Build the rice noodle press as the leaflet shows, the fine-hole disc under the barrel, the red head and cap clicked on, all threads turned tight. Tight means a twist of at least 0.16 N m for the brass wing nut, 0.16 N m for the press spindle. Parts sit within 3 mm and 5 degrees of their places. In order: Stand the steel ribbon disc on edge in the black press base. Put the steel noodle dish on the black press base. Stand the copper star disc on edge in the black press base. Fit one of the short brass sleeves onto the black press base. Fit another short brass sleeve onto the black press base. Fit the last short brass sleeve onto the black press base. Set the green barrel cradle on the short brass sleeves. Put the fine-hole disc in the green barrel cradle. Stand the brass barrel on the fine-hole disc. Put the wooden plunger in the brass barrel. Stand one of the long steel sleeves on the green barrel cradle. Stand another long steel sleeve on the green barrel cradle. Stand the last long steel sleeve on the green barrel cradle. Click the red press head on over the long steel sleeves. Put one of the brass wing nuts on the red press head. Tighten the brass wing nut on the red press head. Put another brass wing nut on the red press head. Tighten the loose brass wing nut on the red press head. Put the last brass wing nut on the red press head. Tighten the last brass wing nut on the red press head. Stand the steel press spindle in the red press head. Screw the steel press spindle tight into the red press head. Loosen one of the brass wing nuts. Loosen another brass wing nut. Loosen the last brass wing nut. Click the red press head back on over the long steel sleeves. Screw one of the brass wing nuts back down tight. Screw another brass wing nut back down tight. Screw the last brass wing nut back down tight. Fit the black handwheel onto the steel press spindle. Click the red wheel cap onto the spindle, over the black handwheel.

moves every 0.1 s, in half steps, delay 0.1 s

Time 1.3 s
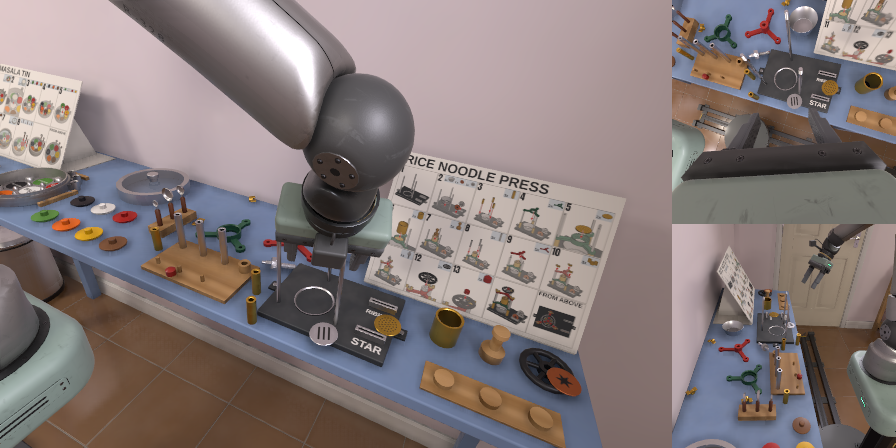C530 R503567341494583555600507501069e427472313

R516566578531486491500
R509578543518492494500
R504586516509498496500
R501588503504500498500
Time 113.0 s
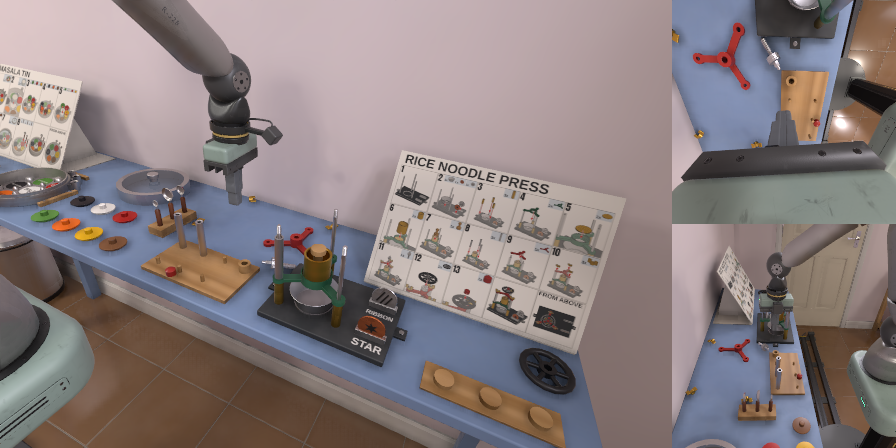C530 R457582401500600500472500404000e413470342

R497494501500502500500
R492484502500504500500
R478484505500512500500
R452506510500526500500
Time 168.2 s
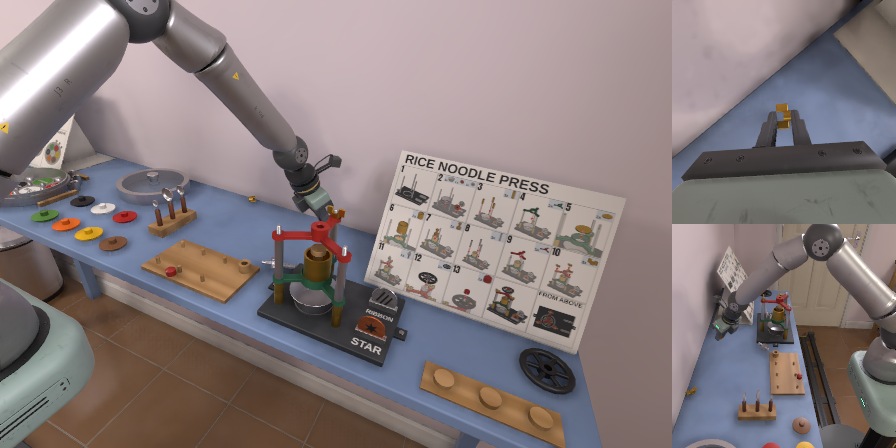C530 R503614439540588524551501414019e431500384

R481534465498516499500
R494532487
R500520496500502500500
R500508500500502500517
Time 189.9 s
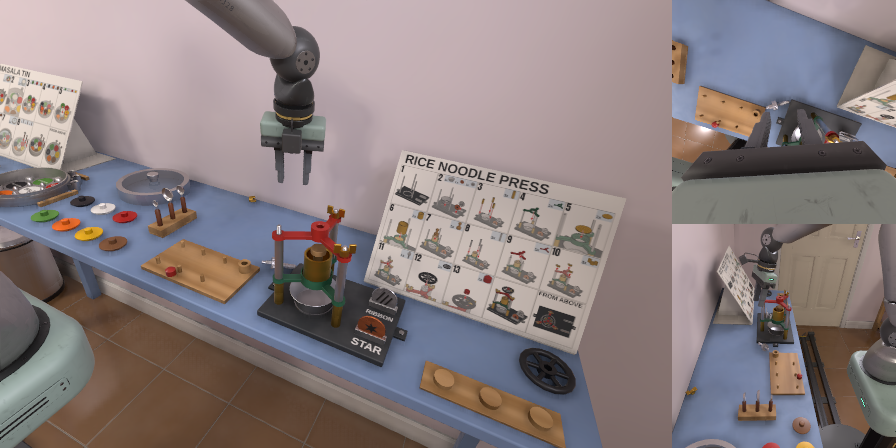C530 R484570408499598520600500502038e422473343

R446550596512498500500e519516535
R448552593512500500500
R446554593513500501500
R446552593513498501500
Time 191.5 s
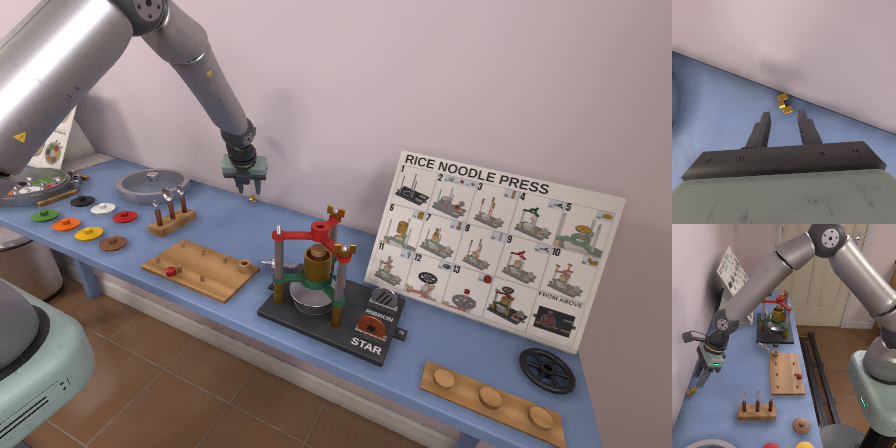C530 R447611473498588547600500504038e430498382

hold
R501512503513500501497
R500522507524500503500
R504530512524500503500
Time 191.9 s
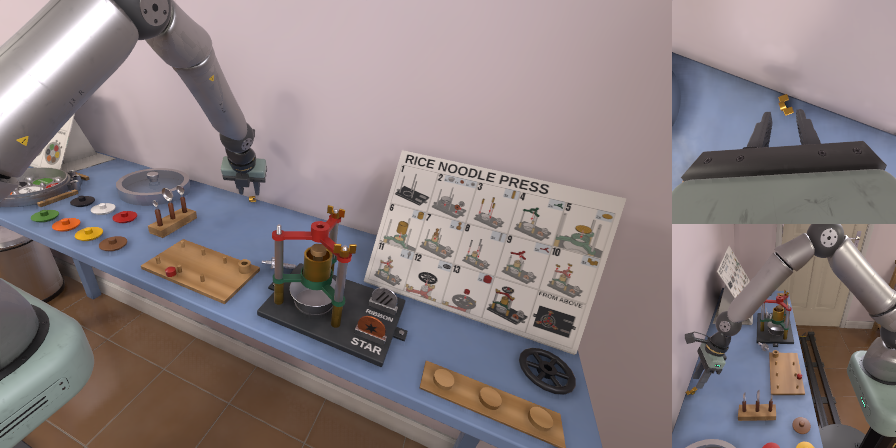C530 R446613474498585552600500504035e433498381

R500532519519500500500
R499530521512500500500
R499524518
R500514512
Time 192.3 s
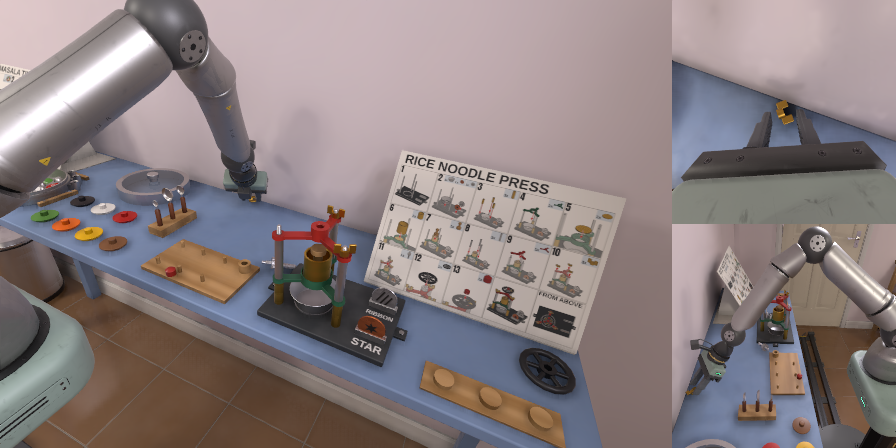C530 R447619478497579562600500504035e445507379

R500506504
hold
R500500500500500500465
hold
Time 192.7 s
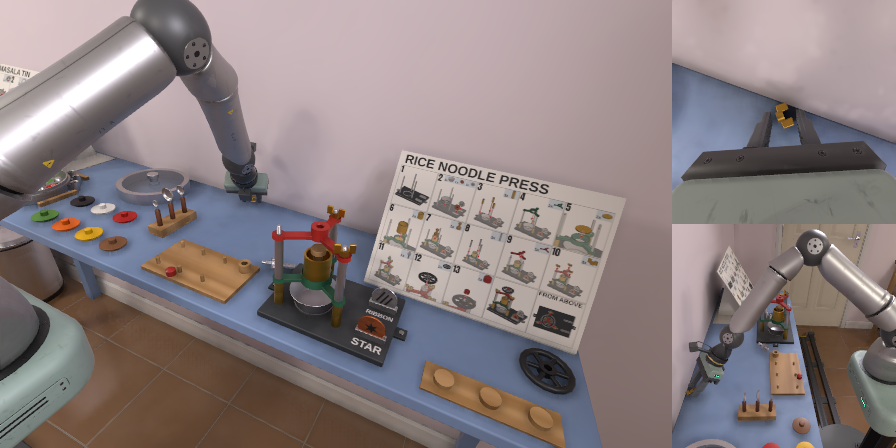C530 R447621479497578562600500504035e445509380

hold
hold
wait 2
R495484485498502499500
R492468471497508501500
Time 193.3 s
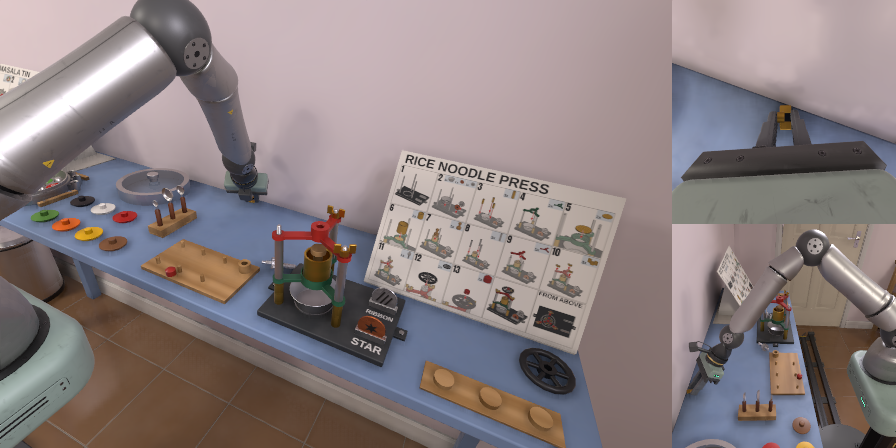C530 R447620478497579562600500504019e445509380

R496468456495532501500
R505480445492556502500
R512486446494568499500
R518492450498572496500e359464536
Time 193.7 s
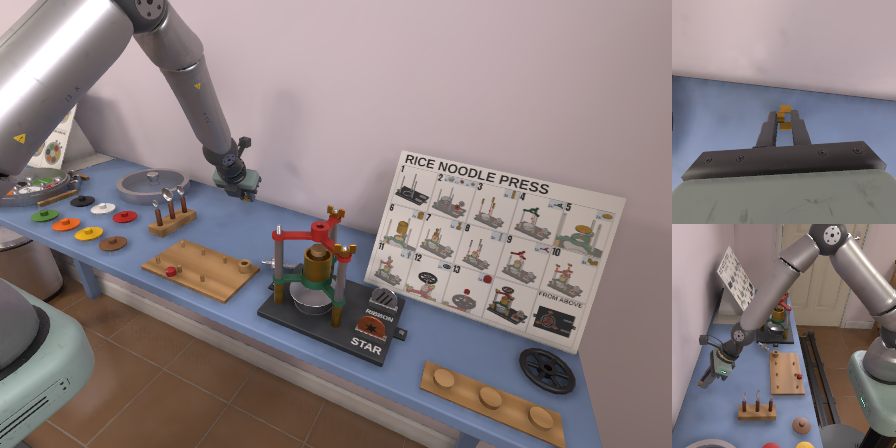C530 R446615468514581557597501475019e432497380

R517504457503566495500e386488534
R515518460508558495500
R509528473505538496500
R505530489502516497500
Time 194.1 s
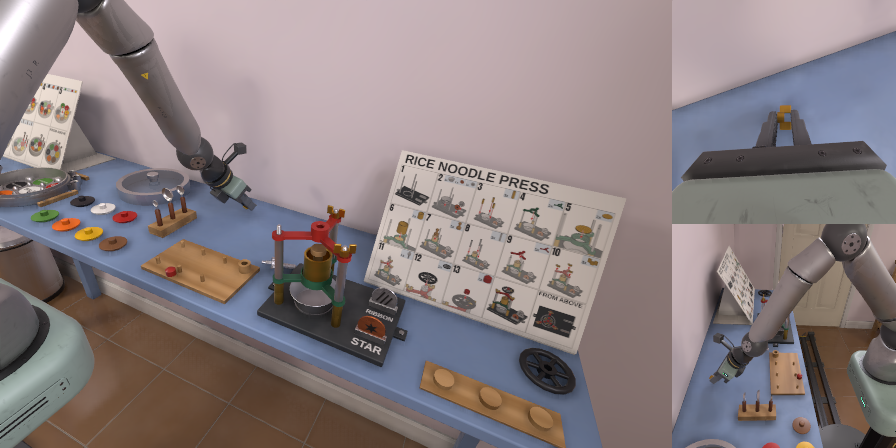C530 R449617459540579547576501435019e409493386

R501522498
R500512500500500500517
hold
hold
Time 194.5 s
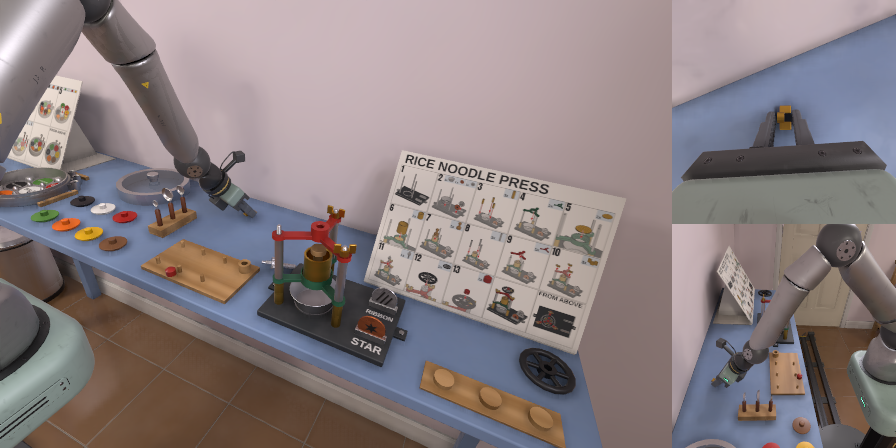C530 R450620458542578546574500432036e408496390

hold
hold
hold
hold
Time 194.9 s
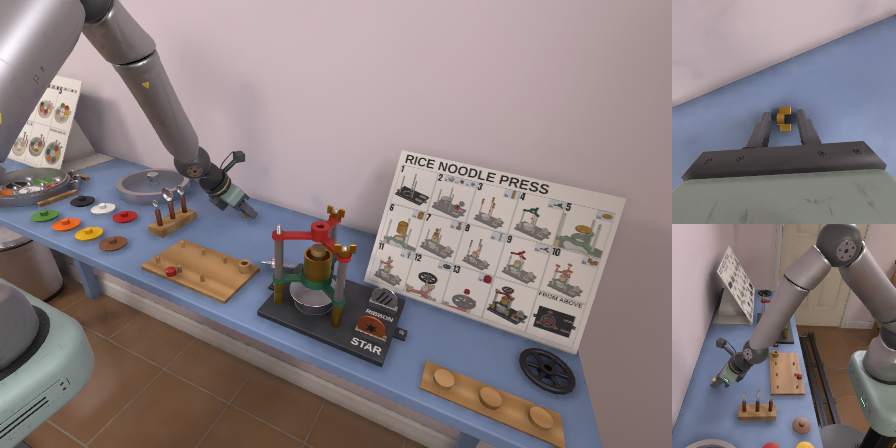C530 R450620458542578546574500432036e408496390

hold
R500482500
R500466500499496502500
R497468501492476505500
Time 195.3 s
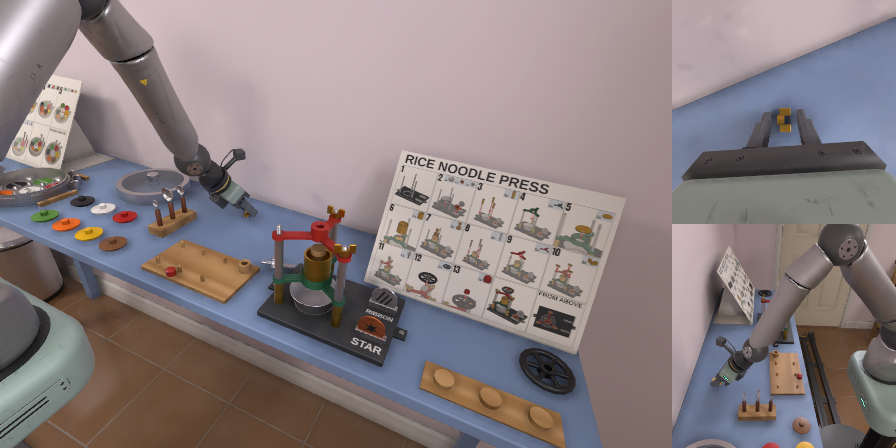C530 R450618458542578546574500433036e407495389

R499480502486456508518
R501492503485442510500
R499498502488436509500
R500500500492436509500
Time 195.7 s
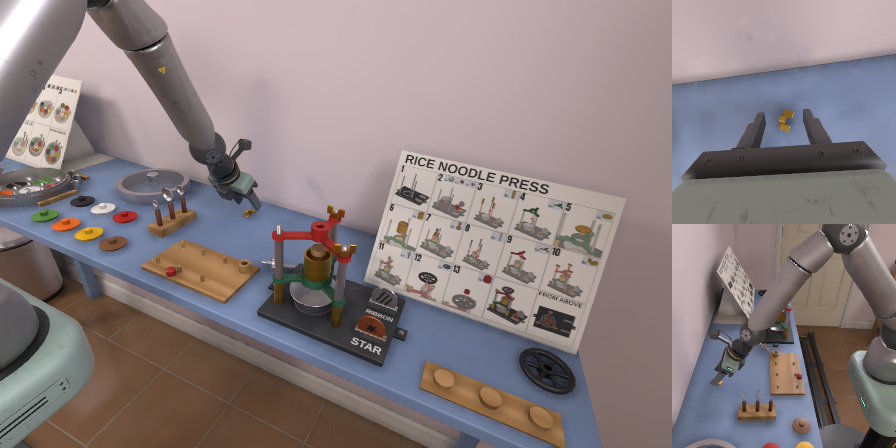C530 R449614459521585549593499462054e416491382

R497500501497436510500
R498500503504434509500
R498498503511430509500e623554439
R499494502517428510500
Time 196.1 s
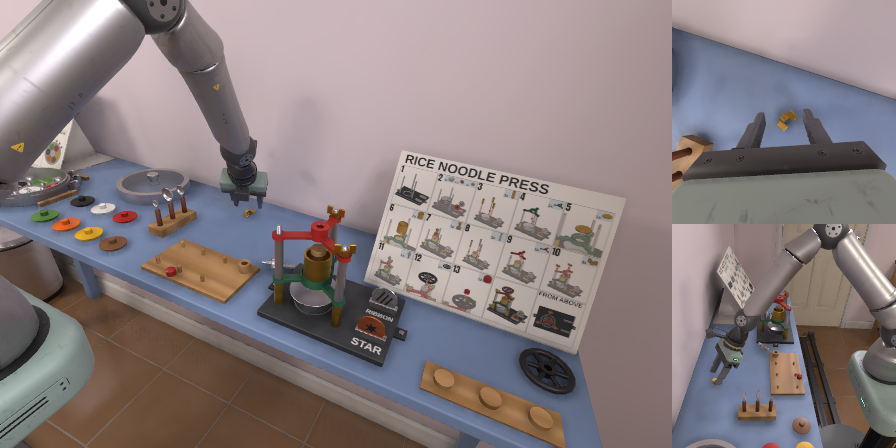C530 R449614459491586551599505510054e441496370

R498494503523428509500
R501494503527434509500
R500494500527442509500
R500496500524458507500
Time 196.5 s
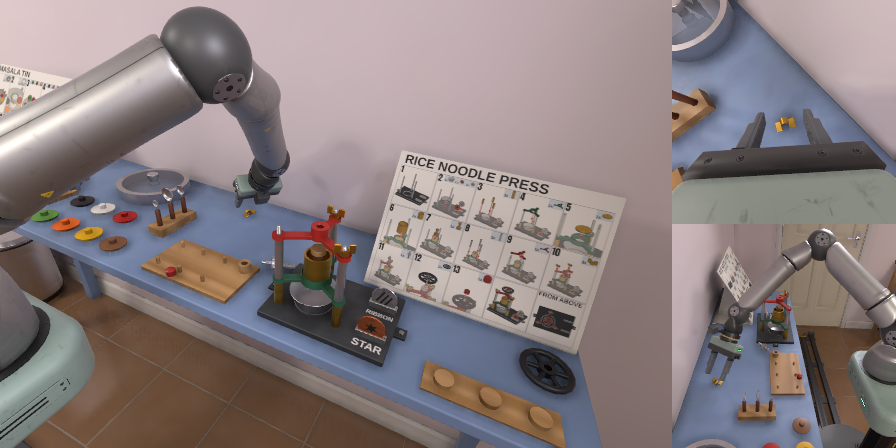C530 R449613459459575551581504559054e464512358

R500498500514480504500
hold
hold
hold
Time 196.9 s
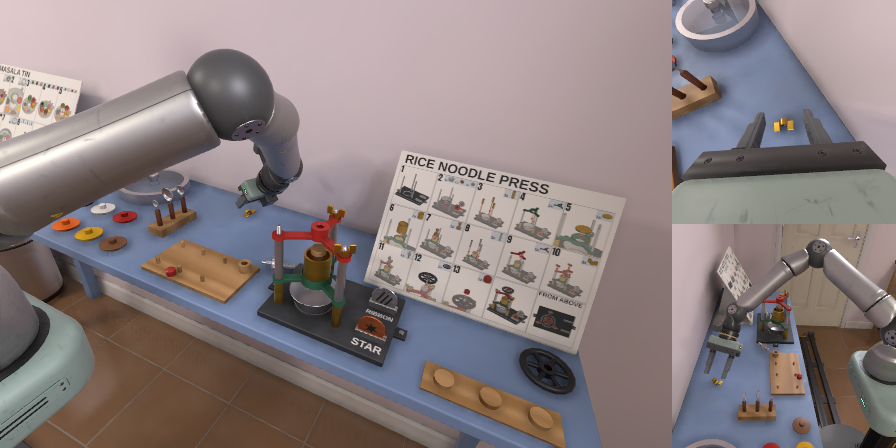C530 R449612459450570551571500570054e471521354

hold
R497518501500504500500
R496534500498506499500
R497538498498504499500
R498530499
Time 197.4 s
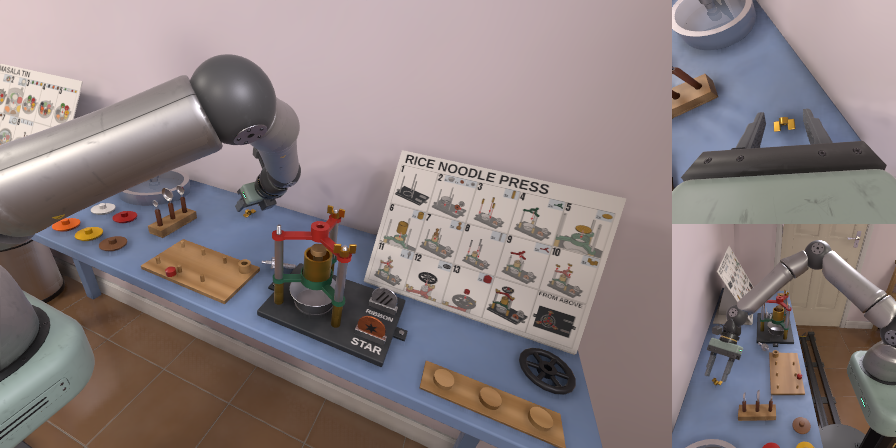C530 R448616459451570552573500568054e472523355

R500520500
R500508500
hold
hold
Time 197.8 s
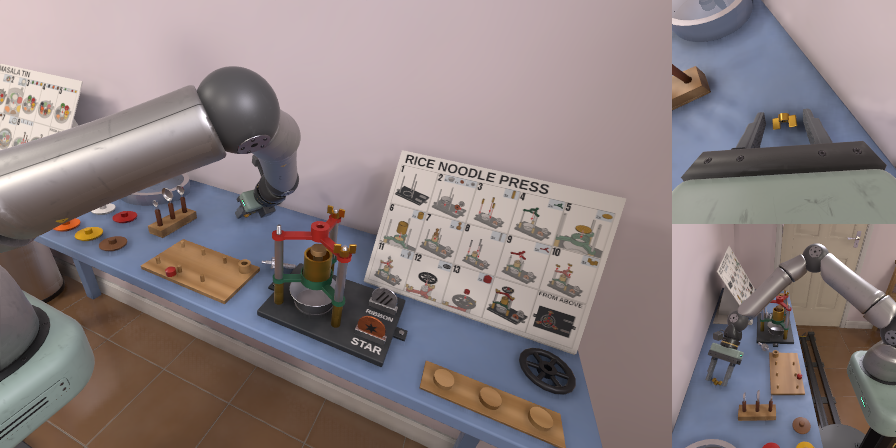C530 R448620459452570552574500568054e473526355

R500502500500500500460
R500502500500500500460
R500502500500500500460
R502502501498500499490
R502502501498500499490
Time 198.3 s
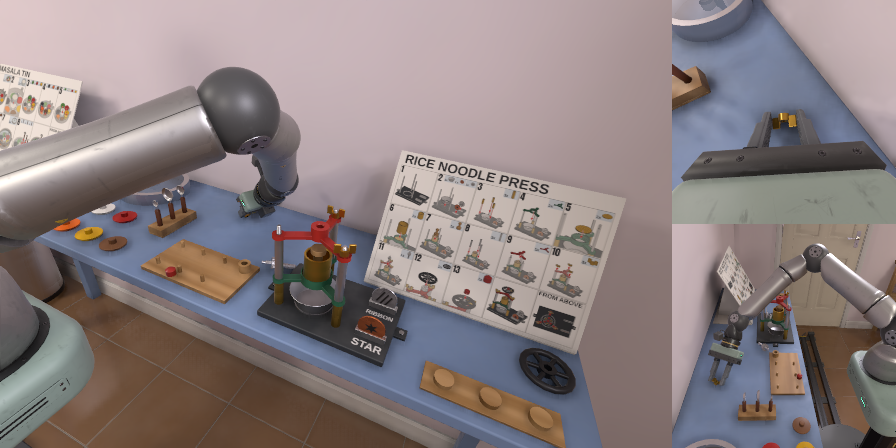C530 R448620459452570552574500568035e473526355

R502502501500500500490
hold
hold
hold
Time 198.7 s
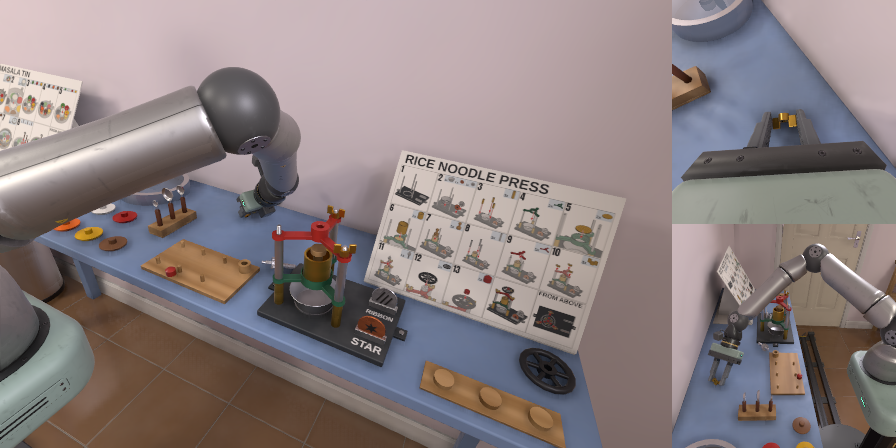C530 R448620459452570552573500568034e473526355

hold
R500484500
R503464495497500498500
R511448470487500490500
R524444442476500481500
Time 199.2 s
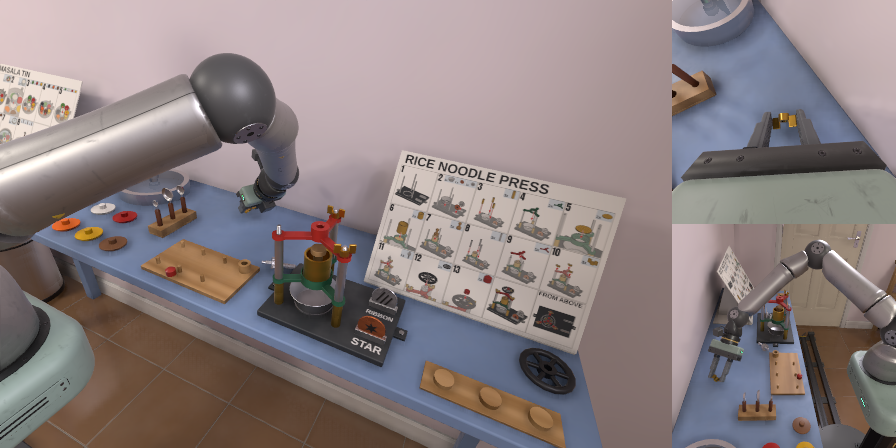C530 R449615457453572551574500568034e472522355

R532444416466500475500
R539448402459502468500
R543450395455502466500
R544450396455502466500
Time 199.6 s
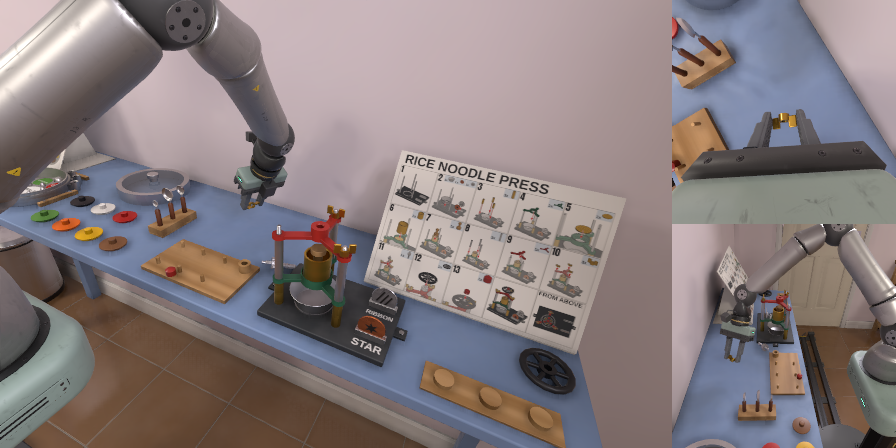C530 R456604439471591530575502566034e456498353

R545450394456502464500
R544446393456502464500
R544444393456502464500
R545444394456502464500
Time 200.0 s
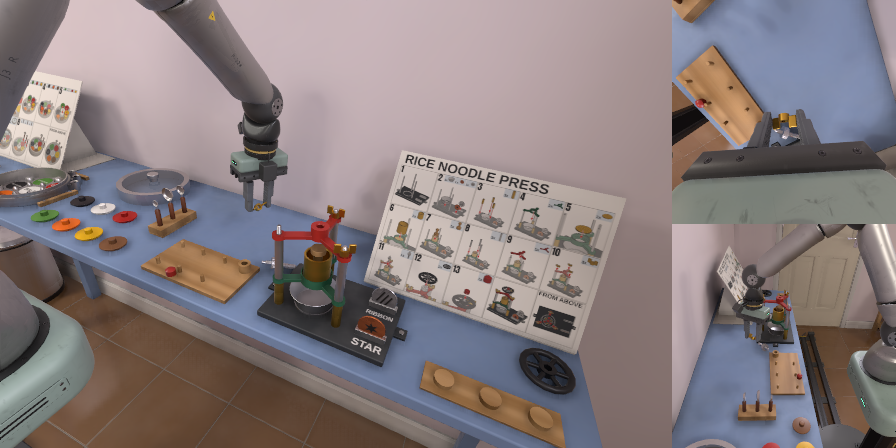C530 R465592416496600499577503564034e435482351

R544444393458502465500
R544442393458502465500
R544440393456502464500
R543440398456502464500
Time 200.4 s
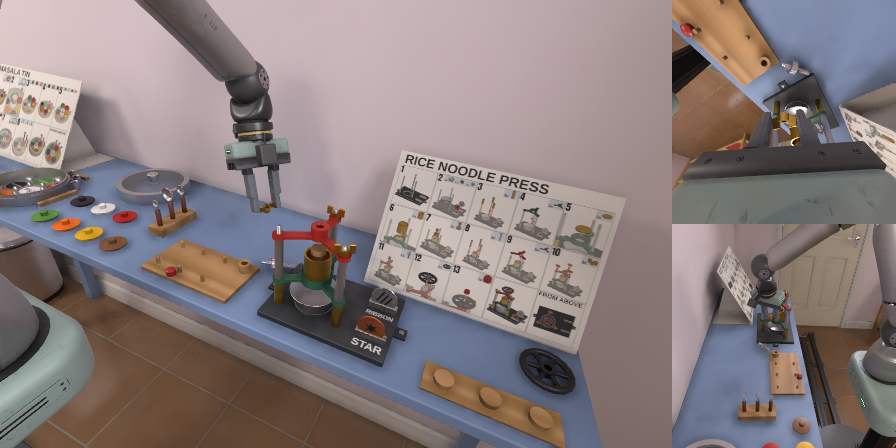C530 R474580392521593469578503562034e422475348

R540446407461502467500
R533456422468502471500
R520486447477502479500
R511512470486500489500
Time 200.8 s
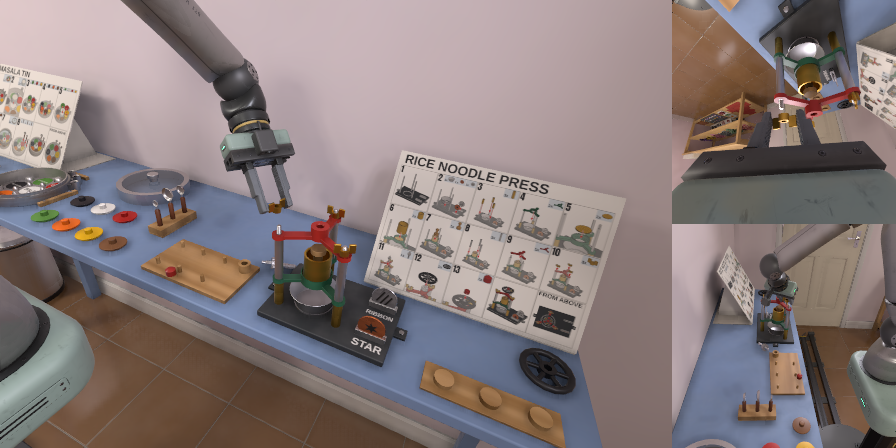C530 R482569374540575447580500560034e416472346

R506516487
R502506497498500499500
hold
hold
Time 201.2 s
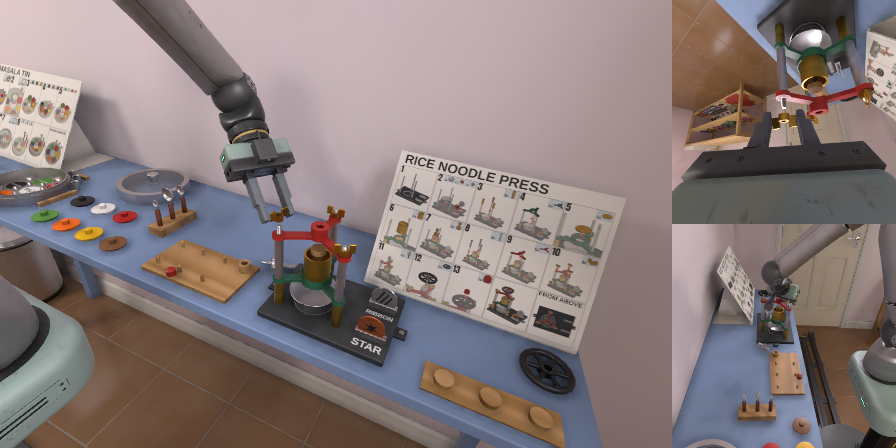C530 R483572371542571444580501560034e417473347

hold
R500508500
R500516500
R500518500
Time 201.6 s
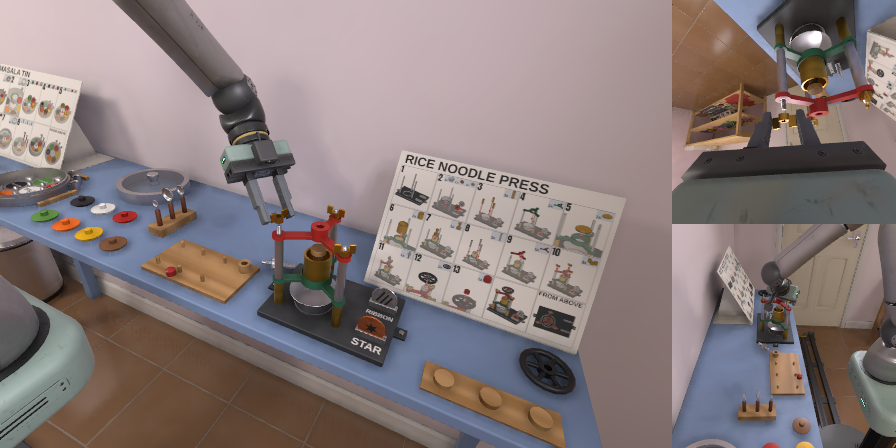C530 R483573371542571444580501560034e418473348

R500514500501500498500
hold
hold
hold
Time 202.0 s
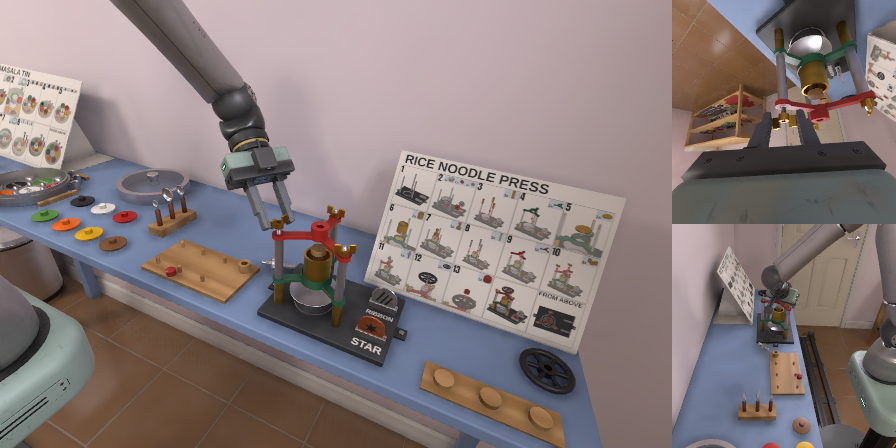C530 R483575371542571444580500560034e419474349

R500506500
R500512500
R500512500
R500506500500500500514
hold
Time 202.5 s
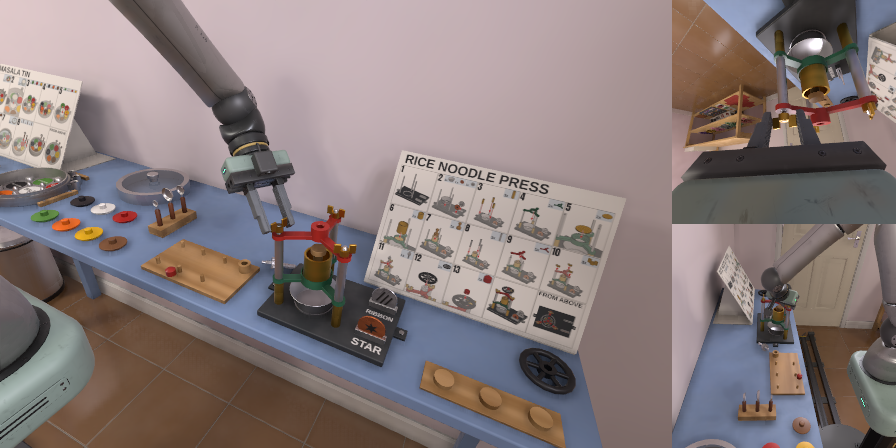C530 R483577371542571444580500560034e420474350

hold
hold
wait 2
R495498504511500509500
R491494511524500519500
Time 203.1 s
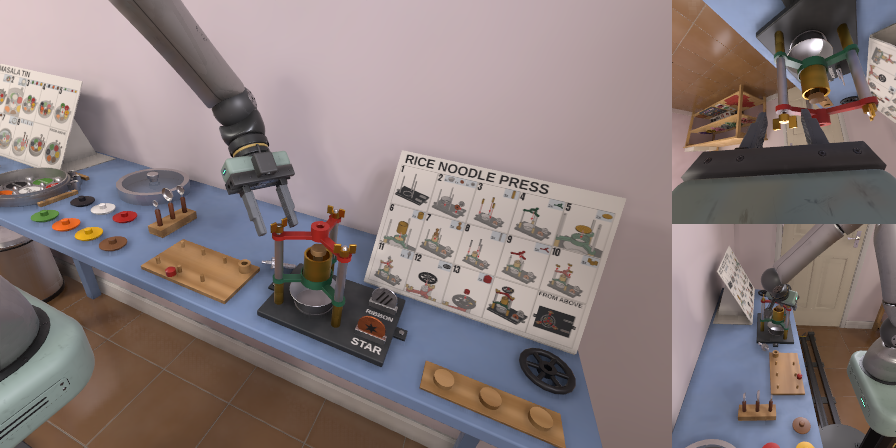C530 R483577371542571444580500560048e420474350

R486490515541500532500
R482488522556500543500
R485488517559500545500
R493492512555500540460
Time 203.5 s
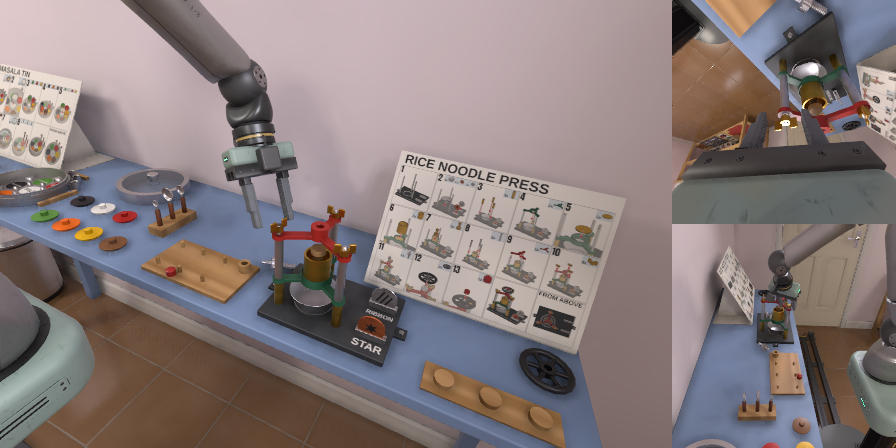C530 R480576374524592468580501560048e415470339

R500496507541500529460
R501498503526500518460
R499500502513500510500
hold
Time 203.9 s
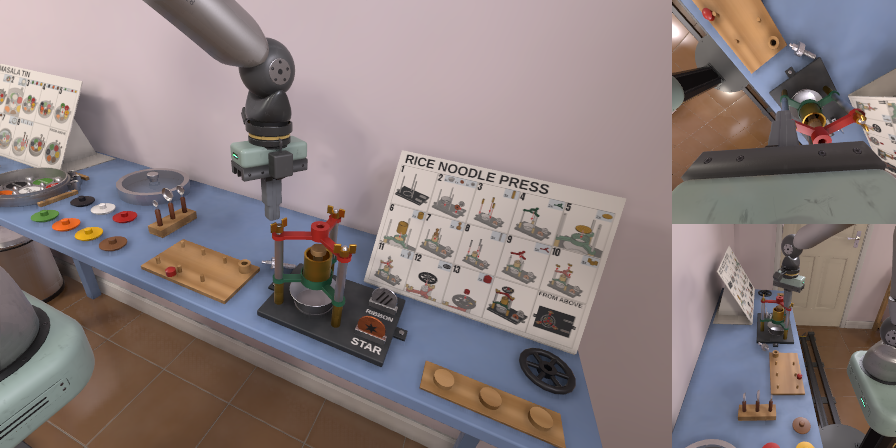C530 R479574376502600498580500560000e415469333

R500500500502500501500
hold
hold
hold
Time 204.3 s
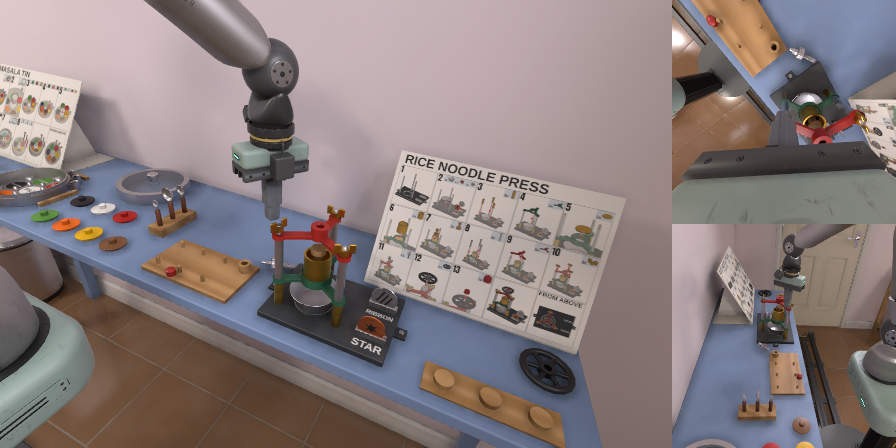C530 R479574376500600500580500560000e415469332

R524502503499508502500
R547502500499518502500
R548504482500520500500
R533500461499518497500
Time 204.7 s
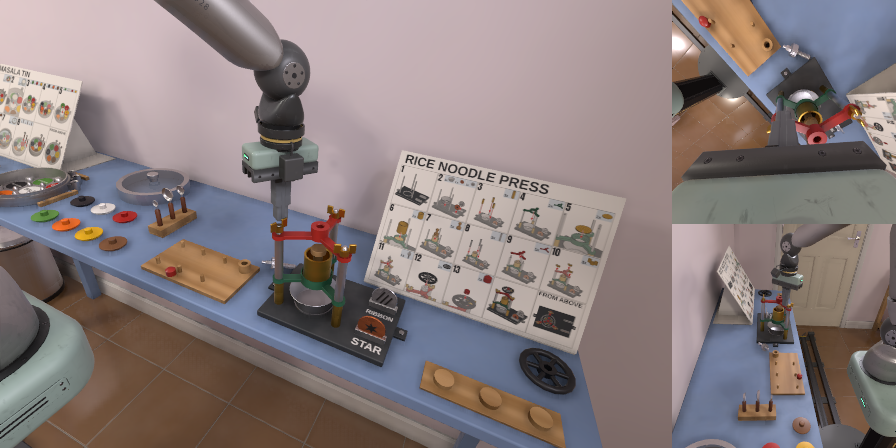C530 R484575376499600500584501555000e419470334

R509500450498520499500
R485500451500520500500
R460500469500518500500
R448500489497520501500
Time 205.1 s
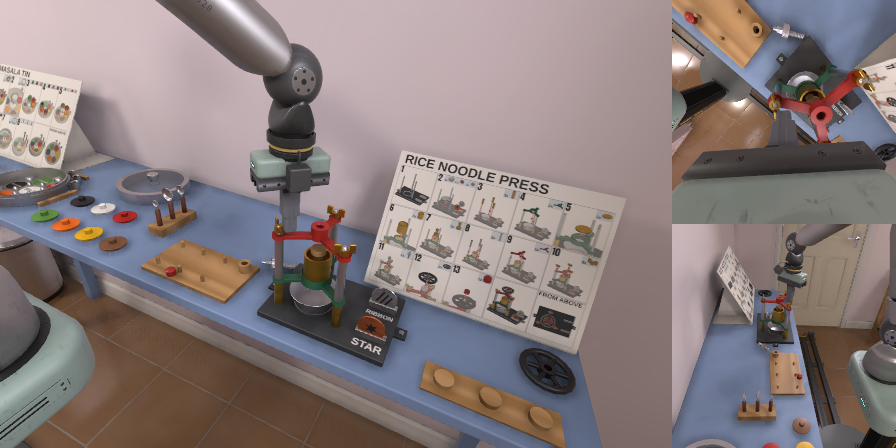C530 R487575368500600500591500542000e418470331

R453500520500520500500
R469500544500518500500
R498500550499518502500
R522502548499518502500
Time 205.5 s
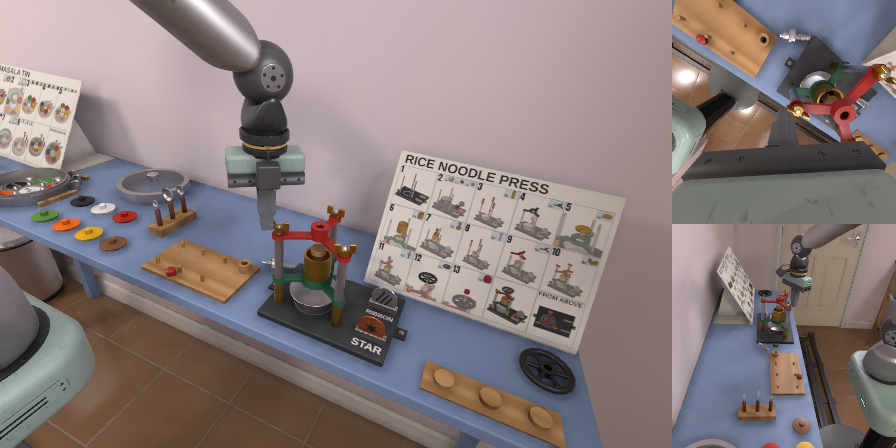C530 R478575370500600500596500528000e412468331

R544502527500518500500
R552500503503520499500
R543500475503520499500
R525500455500518500500
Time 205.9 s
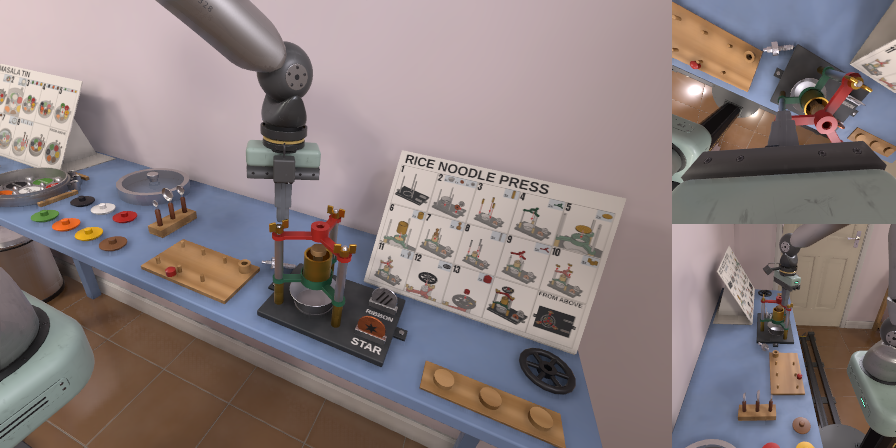C530 R485575376500600500599500514000e419471335

R498500450500518500500
R472502453498520499500
R452500478498520499500
R447500506500518500500
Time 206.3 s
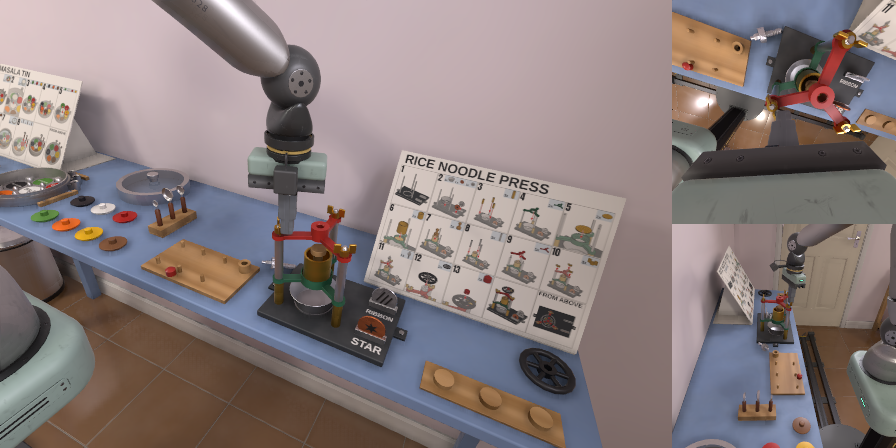C530 R486575366500600500600500499000e417469332

R460500532499518502500
R480500549499518502500
R511502551500518500500
R533500541500518500500
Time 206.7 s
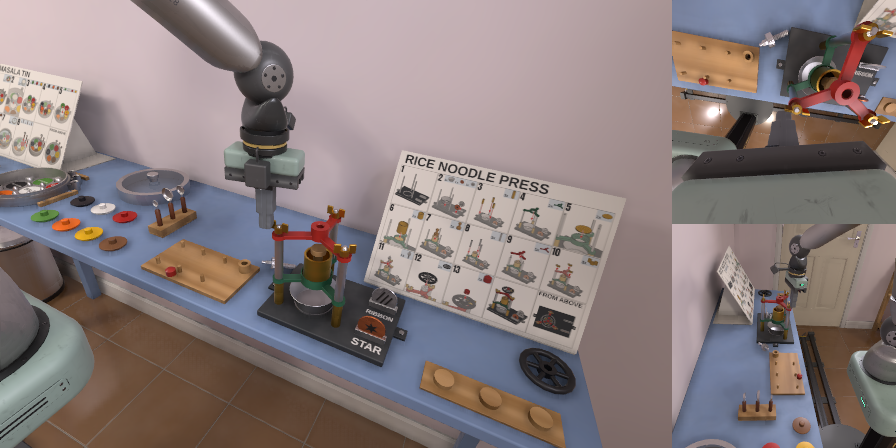C530 R478575372500600499599500484000e412468332

R547500515502520501500e543512510
R549500488502520501500
R539500463501518498500
R516502451499518497500
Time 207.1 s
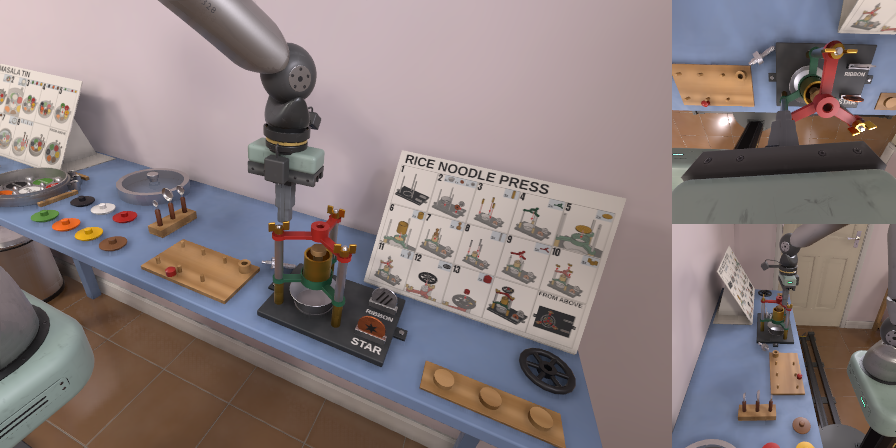C530 R486575375499600500595501470000e420470335

R483500450500520500500
R462500463500520500500
R451500492500518500500
R451500519500518500500
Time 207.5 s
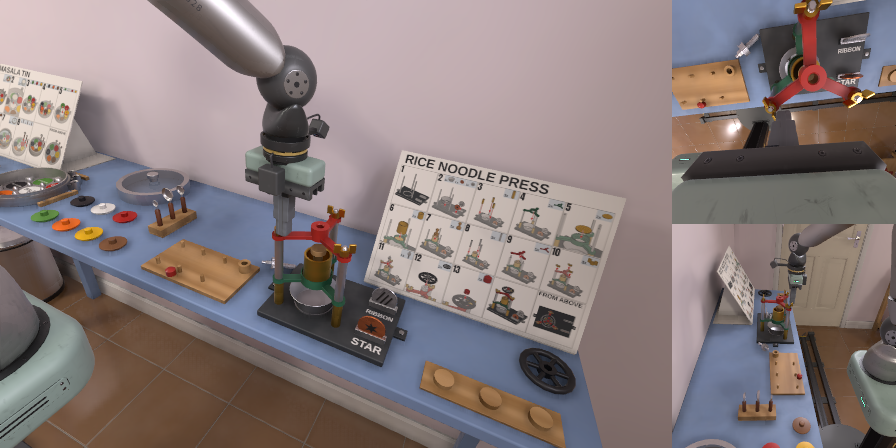C530 R485575366500600500590500456000e416469332

R467500539499520502500
R492500551499518502500
R523502547500518500500
R541502532500520500500
